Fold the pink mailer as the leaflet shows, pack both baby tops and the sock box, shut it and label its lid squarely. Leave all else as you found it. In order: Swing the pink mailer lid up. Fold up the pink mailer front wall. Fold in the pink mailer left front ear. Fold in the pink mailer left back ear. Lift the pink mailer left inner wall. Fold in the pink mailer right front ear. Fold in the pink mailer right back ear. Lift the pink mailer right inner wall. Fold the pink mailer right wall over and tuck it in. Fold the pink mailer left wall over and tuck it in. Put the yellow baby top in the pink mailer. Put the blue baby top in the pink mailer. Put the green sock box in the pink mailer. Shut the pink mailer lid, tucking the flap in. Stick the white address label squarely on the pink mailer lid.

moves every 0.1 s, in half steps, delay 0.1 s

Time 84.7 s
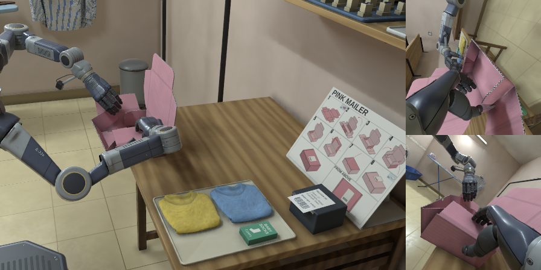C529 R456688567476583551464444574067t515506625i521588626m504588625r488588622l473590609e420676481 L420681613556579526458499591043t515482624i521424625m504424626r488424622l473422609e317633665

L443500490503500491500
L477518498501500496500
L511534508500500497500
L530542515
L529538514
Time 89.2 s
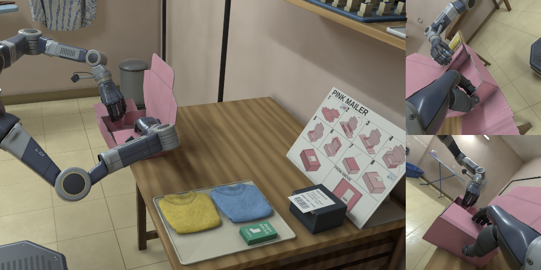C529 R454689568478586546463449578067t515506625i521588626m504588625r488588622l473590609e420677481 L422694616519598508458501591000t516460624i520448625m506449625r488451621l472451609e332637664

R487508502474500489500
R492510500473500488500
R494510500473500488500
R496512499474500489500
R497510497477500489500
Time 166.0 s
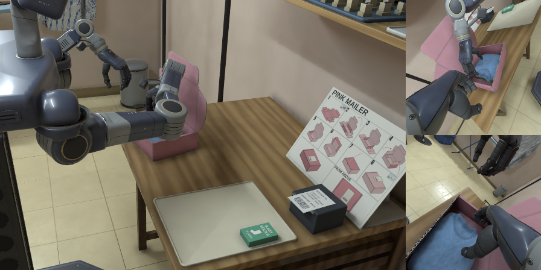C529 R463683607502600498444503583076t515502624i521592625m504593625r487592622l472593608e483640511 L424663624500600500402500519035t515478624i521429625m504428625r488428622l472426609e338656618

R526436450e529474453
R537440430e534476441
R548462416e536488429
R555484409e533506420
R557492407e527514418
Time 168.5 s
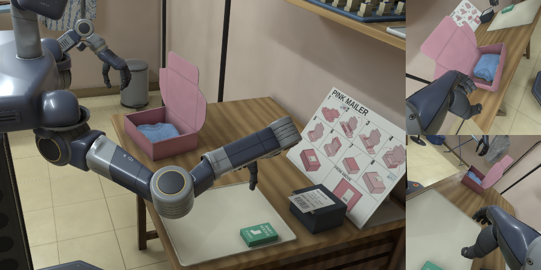C529 R538673492497600506458494591076t515502624i521592625m504593625r487592622l472593608e489643433 L424663624500600500402500519035t515478624i521429625m504428625r488428622l472426609e338656617

R552510417501510501500
R532506450
R510500484
hold
hold
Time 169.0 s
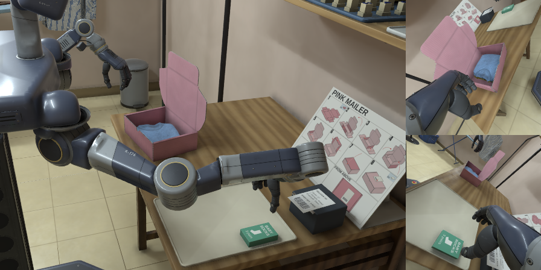C529 R549675475496600508464491593076t515502624i521592625m504593625r487592622l472593608e491639436 L424663624500600500402500519035t515478624i521429625m504428625r488428622l472426609e338656617

hold
hold
hold
R497498503
hold
hold
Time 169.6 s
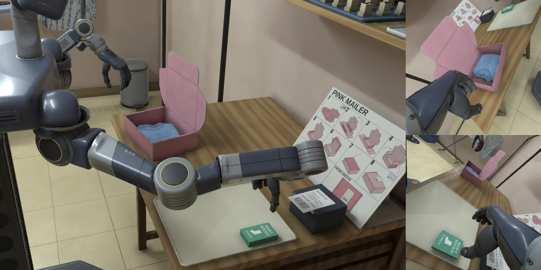C529 R549675476496600508464492593076t515502624i521592625m504593625r487592622l472593608e491639436 L424663624500600500402500519035t515478624i521429625m504428625r488428622l472426609e338656617

hold
R493544487494500497500e491518486
R490586476490500496500e483538478
R491594475490498496500e483540483
R493584482493498496500e489536492
R493572490e491532497
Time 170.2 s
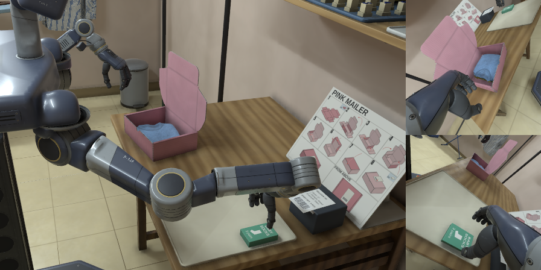C529 R548689472499600502463498593076t515502624i521592625m504593625r487592622l472593608e489645432 L424663624500600500402500519035t515478624i521429625m504428625r488428622l472426609e338656617

R497556497499500499500
R499532499
hold
hold
hold
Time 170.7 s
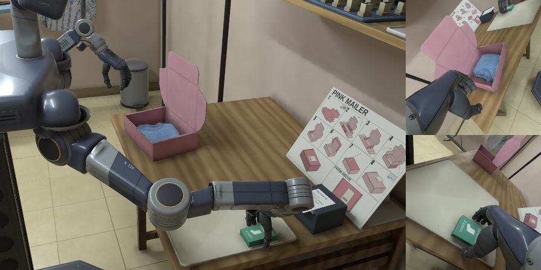C529 R548702471500600500463500593076t515502624i521592625m504593625r487592622l472593608e487651432 L424663624500600500402500519035t515478624i521429625m504428625r488428622l472426609e338656617

hold
Rt500504500i500495500m500496500r500496500l500496501
Rt500505500m500495500r500495500
Rt500505500i500495500m500495500r500495500l500495501
Rt500505500i500495500m500495500r500495500l500493500
Rt500505500i500495500m500495500r500495500l500494500
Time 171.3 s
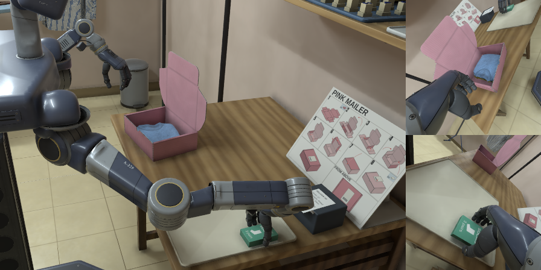C529 R548702471500600500463500593066t515506624i521587625m504588625r487588622l472589609e487651432 L424663624500600500402500519035t515478624i521429625m504428625r488428622l472426609e338656617

Rt500504500i500495500m500495500r500495500l500495500
Rt500504500i500495500m500495500r500495500l500494500
Rt500504500i500495500m500495500r500495500l500494500
Rt500504500i500495500m500496500r500495500l500495500
Rt500499500i501500500m500495500r500495500l500494500
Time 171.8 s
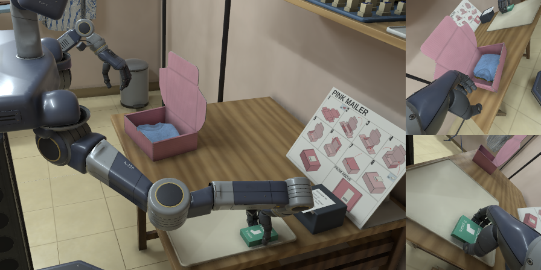C529 R548702471500600500463500593053t515512624i521580625m504580625r487580622l473578609e487651432 L424663624500600500402500519035t515478624i521429625m504428625r488428622l472426609e338656617

Rt500509500i500497500m500499500r500499500l500500501
Rt502527495i500488498m500496499r500498500l500501500
Rt503542488i499480496m500492498r501495499l500502500
Rt503543486i499477495m500489497
Rt503543485i499473493m500485496r501493499l500499500
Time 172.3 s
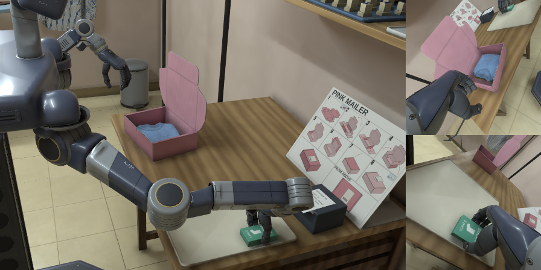C529 R548702471500600500463500593049t516515624i521579625m504579625r487578622l473576609e487651432 L424663624500600500402500519035t515478624i521429625m504428625r488428622l472426609e338656617

Rl500497500
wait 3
Rt501543485
hold
hold
R499470499
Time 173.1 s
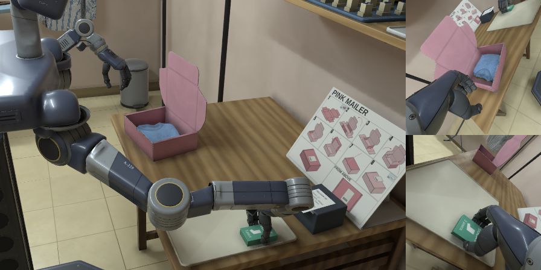C529 R548702471500600500463500593048t517516624i520578625m504578625r488578622l473573609e487651432 L424663624500600500402500519035t515478624i521429625m504428625r488428622l472426609e338656617

R496440501
R487428513
R478426529t500543485m501486497
R467426546e497480486
R459428560e496482487
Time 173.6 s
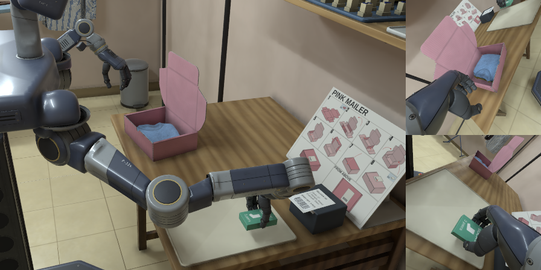C529 R545688474500600500463500593048t516516624i520578625m504578625r488578622l473573609e487647430 L424663624500600500402500519035t515478624i521429625m504428625r488428622l472426609e338656617

R453446574500498500500e501490499
R450464586500494500500e506500511
R449480593501492501500e512502520
R449488596501490501500
R449490596500490500500
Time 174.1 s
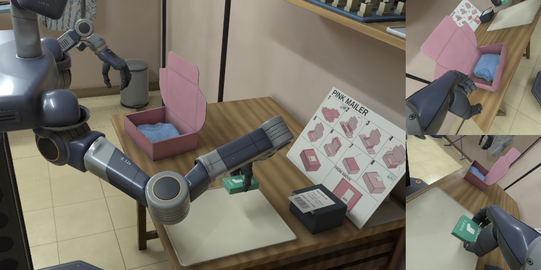C529 R533675495500600500459500591048t515516624i520578625m504578625r487578622l473573609e488644430 L424663624500600500402500519035t515478624i521429625m504428625r488428622l472426609e338656617

R449490596501490499500e519504541
R448490594503490500500e519496541
R448490594501490501500e522494552
R449490596500490500500e521494556
R449490596501492499500e519494561
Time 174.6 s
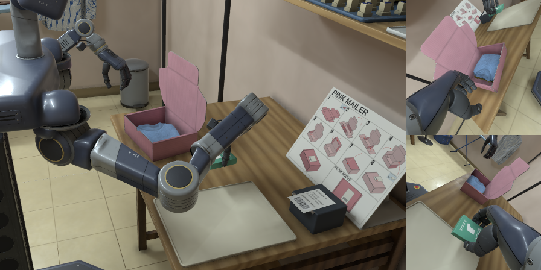C529 R518673522500600500451500587048t515516624i520578625m504578625r487578622l473573609e493644442 L424663624500600500402500519035t515478624i521429625m504428625r488428622l472426609e338656617

R443492593501494501500t500542485i501474494r500493499e517494561
R439492589501496501500e514494561
R435492584e511492558
R432492585e508490558
R433494586
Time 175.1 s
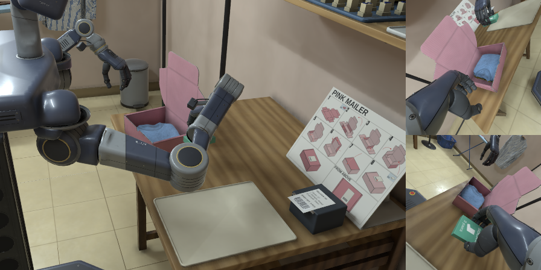C529 R502671548500600499446500584048t514515624i522577625m504578625r487578622l473573609e497642458 L424663624500600500402500519035t515478624i521429625m504428625r488428622l472426609e338656617

R436498586
R439500586e498490576
R442502589e494484578
R441502590
R441502590t503543485m500486496
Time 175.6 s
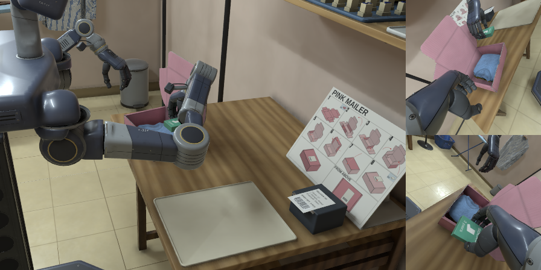C529 R485670572499600499446500584048t513515624i522577625m505578625r487578622l473573609e497639478 L424663624500600500402500519035t515478624i521429625m504428625r488428622l472426609e338656617

R442510586
R446520579e473500574
R459540563e475506557
R471556544
R486562520t504544485
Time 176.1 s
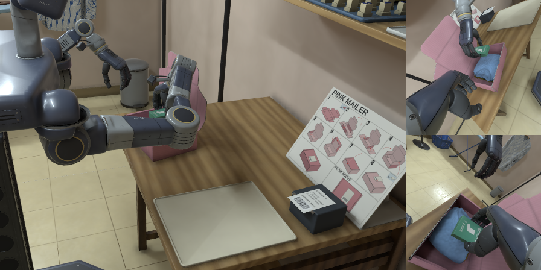C529 R470676595500600499446500584048t513515624i522577625m504578625r487578622l473573609e490638499 L424663624500600500402500519035t515478624i521429625m504428625r488428622l472426609e338656617

R496556501
R499552496
R500548497
R499530499
hold
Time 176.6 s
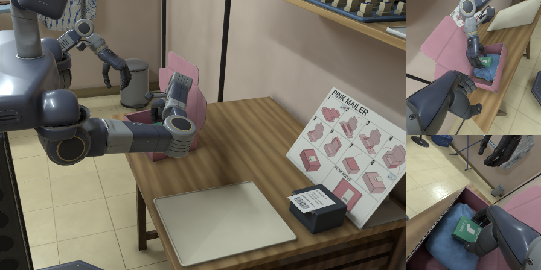C529 R468692598499600500446500584048t514515624i522577625m504578625r487578622l473573609e488647501 L424663624500600500402500519035t515478624i521429625m504428625r488428622l472426609e338656618

hold
hold
hold
Rt505544485
R500498494
hold
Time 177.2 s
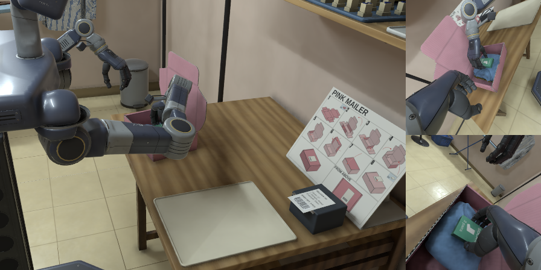C529 R468693598500600500446500584048t515515624i522577625m504578625r487578622l473573609e488648501 L424663624500600500402500519035t515478624i521429625m504428625r488428622l472426609e338656617

hold
hold
Rt501523496i499487498m500493499r500496499
Rt499500500i500499500m500499500r500500501
Rt500499500i500501500m500501500r500502500l500502500
R500498497t500499500i500503500m500503500r500503500l500503500
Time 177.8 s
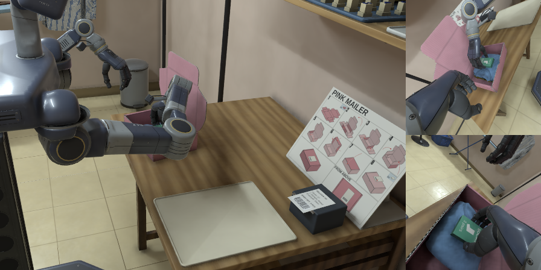C529 R468693598500600500446500584051t515512625i522578626m504578625r487578622l473573609e488648500 L424663624500600500402500519035t515478624i521429625m504428625r488428622l472426609e338656617

Rt500498500i500504500m500504500r500504499l500505500
Rt500493499i500508500m500508500r500507500l500512500
Rt500487499i500514500m500514500r500514500l500515499
Rt500491500i500509500m500510500r500510500
Ri499504500m500504500
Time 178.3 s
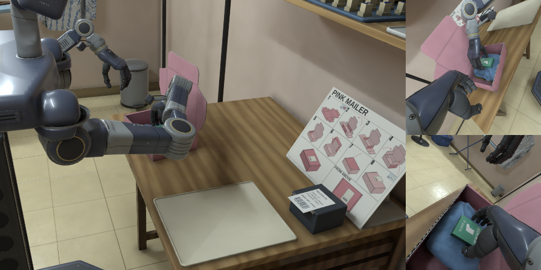C529 R468693598500600500446500584074t515502624i522591626m504591626r487591622l472589609e488648500 L424663624500600500402500519035t515478624i521429625m504428625r488428622l472426609e338656617

Rt500500501l500503499
Rt500501500
hold
Rt500501500
hold
R499486499
R499464499e503476506
R500438494e507462501
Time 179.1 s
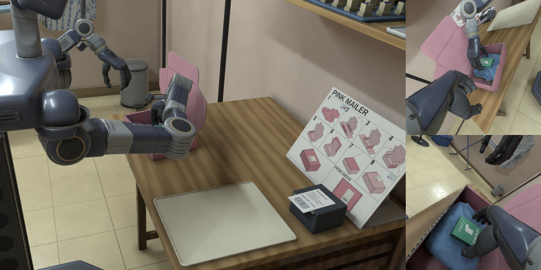C529 R468691598500600500446500584076t515501625i521592626m504592626r487593622l472593608e488648501 L424663624500600500402500519035t515478624i521429625m504428625r488428622l472426609e338656617

R503420489e508456497
R507406484
R510396481
R507418484
R501462493
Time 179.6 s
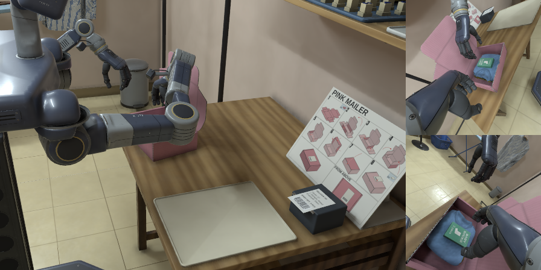C529 R470667595500600500446500584076t515501625i521592626m504592626r487593622l472593608e490636500 L424663624500600500402500519035t515478624i521429625m504428625r488428622l472426609e338656617

R500492497
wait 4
R497500497
hold
hold
hold
B497502502
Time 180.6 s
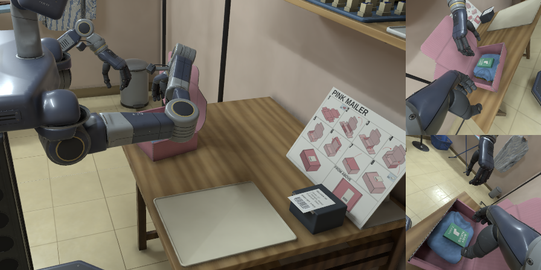C529 R470665594500600500446500584076t515501625i521592626m504592626r487593622l472593608e490634500 L424663624500600500402500519035t515478624i521429625m504428625r488428622l472426609e338656617

B489509509
B478519518
B468527526
B460533531
B456537534
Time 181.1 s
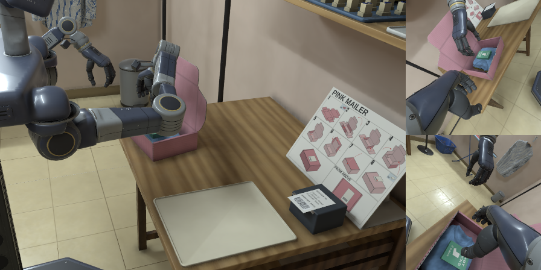C529 R451665604499600500441500581076t515501625i521592626m504592626r487593622l472593608e480634508 L403663631499600500401499513035t515478624i521429625m504428625r488428622l472426609e321656618

B456537535
B459533533
B466528528
B475521520
B486512512
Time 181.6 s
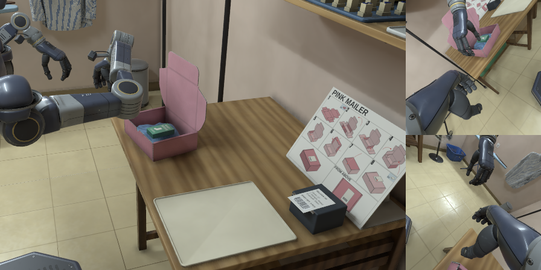C529 R411665619500600500432500573076t515501625i521592626m504592626r487593622l472593608e451634528 L360663640500600500400500501035t515478624i521429625m504428625r488428622l472426609e280656618

hold
hold
hold
hold
hold
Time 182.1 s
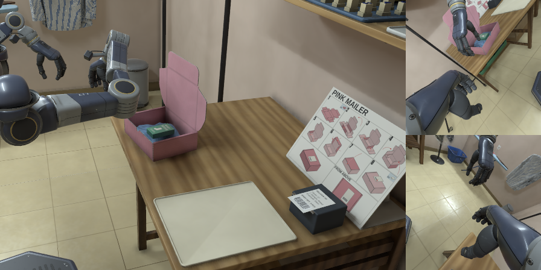C529 R409665620499600500431500572076t515501625i521592626m504592626r487593622l472593608e446634531 L358663641499600500400499500035t515478624i521429625m504428625r488428622l472426609e274656618

hold
hold
hold
hold
hold
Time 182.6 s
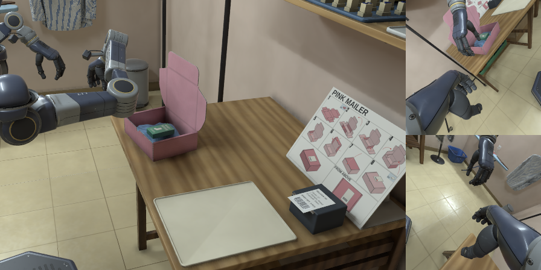C529 R408665621500600500431500572076t515501625i521592626m504592626r487593622l472593608e446634532 L357663641500600500400500499035t515478624i521429625m504428625r488428622l472426609e273656617

R517486491506514500500t500507500i500494500m500493500r500493500l500489502 L515500493500508500500t500508500i500492500m500492500r500491500l500492500e519512518
R535474487510528498500t500511500i500490500m500488500r500489500l500484502 L535502490499516499500t500516500i500483500m500484500r500483500l500484499e543526536
R545470482513534498500t500511500i500490500m500488500r500489500l500486501 L544502487500520497500t500518500i500481500m500482500r500481500l500483498
R544472484513534498500t500510500i500489500m500488500r500488500l500490500 L542504488501520499500m500488500
R541470484513532498500t500510500i500489500m500488500r500488500l500492500 L539502488499520499500t500506500
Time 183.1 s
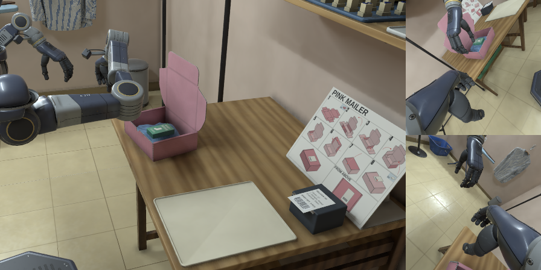C529 R416660619501600507447495585054t515512625i521582626m504580626r487581622l473577610e451632524 L364664639501600499401501511069t515495625i521411625m504411625r488410622l472409608e280659623

R539470485510532498500t500509500i500488500m500489500r500489500l500497500 L539502488499518499500
R542472485510534498500t500509500i500494500m500494500r500494500l500497500e516476460 L539504488500518497500
R542472485513534498500t500504500i500495500r500497500 L541504489500520497500
R541470484513532498500t500504500 L542502488500520497500e536490526
R541470484510532498500t500506499i500495499m500498499 L541502487500518497500
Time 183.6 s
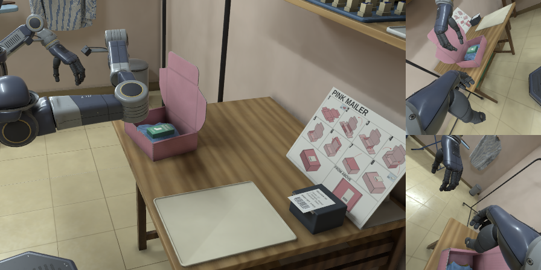C529 R428652616506598517476485596030t515524625i521569626m504568626r487569622l473571610e456627513 L376665637502600498405503530075t515498625i521408625m504408625r488407622l472407608e289659631

R541472484510532498500t500502500i500499500m500499500 L539504488500520497500
R541472484513534498500 L539504488499520499500
R542472485513534498500 L541502487500518500500
R542472485511532497500i500501500 L541502487501518499500
R539472485510532498500 L541502489500520497500
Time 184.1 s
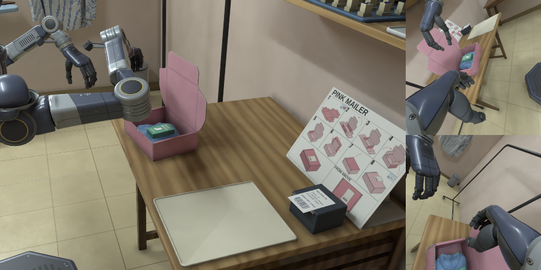C529 R440644613514596524507475596026t515527625i521567626m504567626r487569622l473570610e459622504 L387666634503600497412504547075t515498625i521408625m504408625r488407622l472407608e299657638

R539470485511534500500 L541502489500520497500
R541470487511534497500e498476487 L539502488500518497500
R541472487511532497500e497476489 L541502487499518499500
R539472485511532497500 L541504487499520499500
R541472484513534498500 L541504489500520497500e544490512
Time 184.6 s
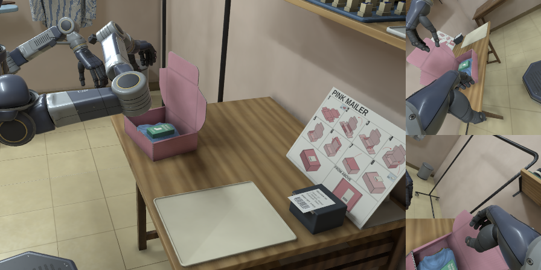C529 R452637610524593528535464587026t515526625i521568626m504567626r487569622l473570610e458616500 L399667631503600495422506562075t515498625i521408625m504408625r488407622l472407608e312656643

R541472484513534498500 L541502489500518497500
R539472485510532498500 L539502488500518497500
R541472487510532498500 L541504487500520497500
R541472487511534497500 L539504488499520499500
R541472487511534497500e490480513 L539502488499518499500
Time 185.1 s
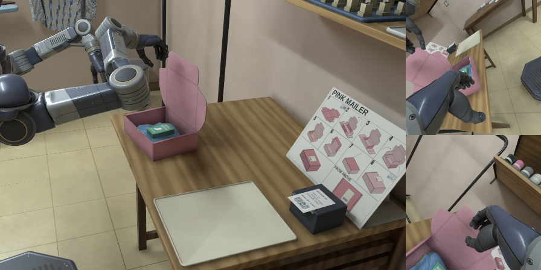C529 R464629606534589529560455567026t515526625i521568626m504567626r487569622l473570610e457612500 L411669629505600494435508576075t515498625i521408625m504408625r488407622l472407608e325654646

R541472489510532498500 L542504488500518497500
R551476502508526500500 L545514488501514499500
R561484517507516498500 L549528486501510499500e547500495
R573494534504508499500 L555542486e547504492
R576498543 L554546485e544510489
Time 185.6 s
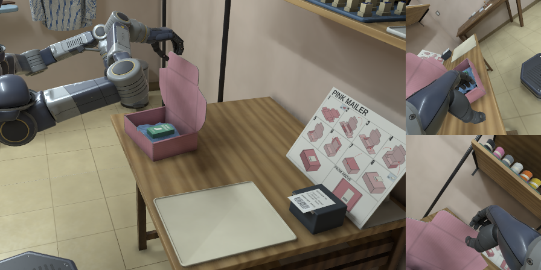C529 R477623607541587527572451548026t515526625i521568626m504567626r487569622l473570610e455609505 L422672626505600493446508584075t515498625i521408625m504408625r488407622l472407608e338653646

R549500528 L532530490500500500500e527508493
hold
hold
R496496496
L500498497
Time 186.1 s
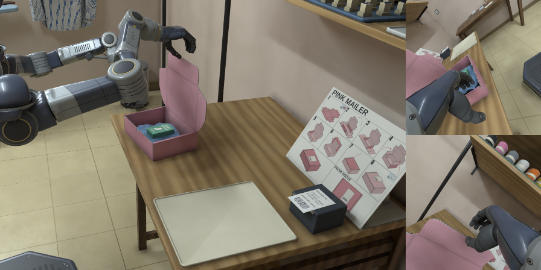C529 R487623614542587527573450547026t515526625i521568626m504567626r487569622l473570610e454611510 L429679625504600493446508584075t515498625i521408625m504408625r488407622l472407608e344654645

hold
R500500500
hold
R499498499
hold
hold
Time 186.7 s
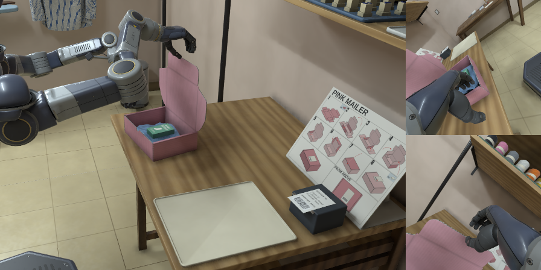C529 R488623614542587528573450547026t515526625i521568626m504567626r487569622l473570610e454611510 L430679625504600493446508584075t515498625i521408625m504408625r488407622l472407608e344654645

R493530493 L497522500
R489558492500502500500 L496540499500502500500
R491558494e507522496 L497534497
R494540497 L499518499
R499532496 L499510499
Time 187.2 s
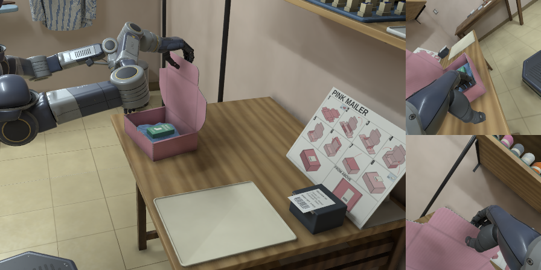C529 R486634613542587527573450546026t515526625i521568626m504567626r487569622l473570610e456615509 L429686625504600493447509584075t515498625i521408625m504408625r488407622l472407608e343657644

R493530493501500499500 L499508499
R469524478506500491500
R441516463510500484500e509504470
R431514456511500480500l500500499e508502472 Lm500500501
R430518454512500479500e505510483
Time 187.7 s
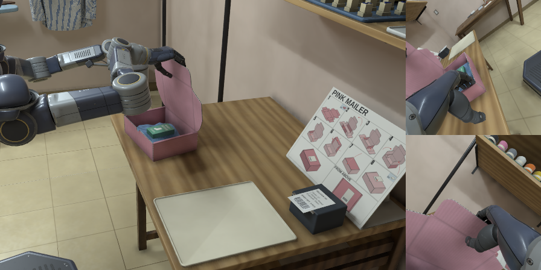C529 R478640608549581532568441544026t515526625i521568626m504567626r487569622l472571610e458618505 L429687625505600492447510584075t515498625i521408625m504408624r488407622l472407608e343658643

R431526456512500479500e504518493
R441526466511500483500l500499500e503516500
R491506494507500490500e499508507 Lm500500502
R541486526e497500509
R567478540e496492510
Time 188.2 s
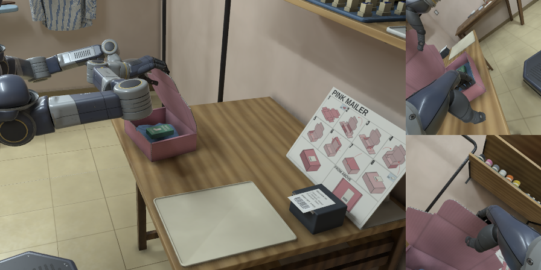C529 R468643602561569539558428537026t515526625i521568626m504567626r487569622l472571609e459621502 L429686625505600492447510584076t515498625i521408625m504408625r488407622l472407608e343659643

R569478541500500500500l501499500e496496513
R560482536504500496500e497504514
R549488528507500490500e499512513
R524494512511500480500e500516508
R503500500518500473500e501520504
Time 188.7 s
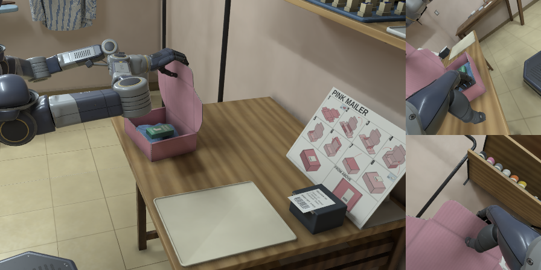C529 R484639612564565541555424535028t515525625i521568626m504567626r487569622l473570609e458621505 L429686625506599492447510584076t515498625i521408625m504408626r488407622l472407608e343658643

R493502493521500470500
R491504492519502469500t500503499
R493506493519502469500l499499501 Lm500501500
R494506494521500467500t500505499
R494508494521500467500e496530518
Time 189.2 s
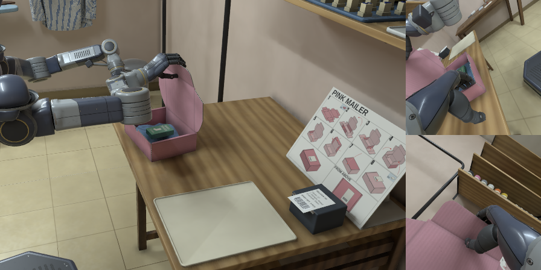C529 R483639611577540549534408522030t515523625i521568626m504567626r487569622l473572609e458627507 L429686625506600492447510584076t515498625i521408625m504408626r488407622l472407608e343659643

R496510493522502469500t500506499l500496500e495526523
R497510494522502469500t500507499
R497508494519502471500l500495500
R499506496512502481500t500508499l500494499
Rt501508499
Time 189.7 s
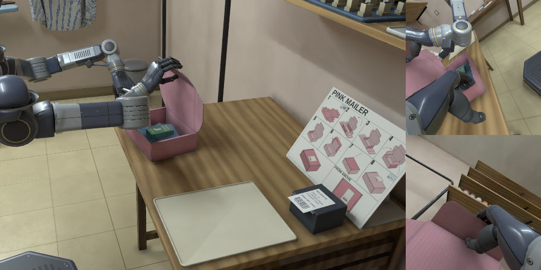C529 R481640610584506554504400504029t515523625i521568626m504567626r487569622l472573610e457635511 L429686625505600492447510584076t515498625i521408625m504408625r488407622l472407608e343659643

Rt501509499l501494499
hold
hold
R499504496t501502499i500506500m500507500r500506500l499502501
R496508493t501492499i500514500m500515500r500512500l499511501
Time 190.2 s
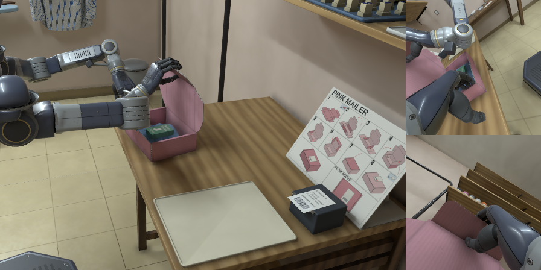C529 R481640610584504554503400503029t515524625i521568626m504567626r487569622l473571609e457635512 L429686625505600492447510584076t515498625i521408625m504408625r488407622l472407608e343659643

R493512493t501480500i500521500m500521500r500520500l500520499
R493516493503500500500t500476499i500517499m500517499l501516498
R494518494t500479498i500509499r500510499l501511497 Lm500501501
R496518496l502505497
R494520497t500499500m500501500
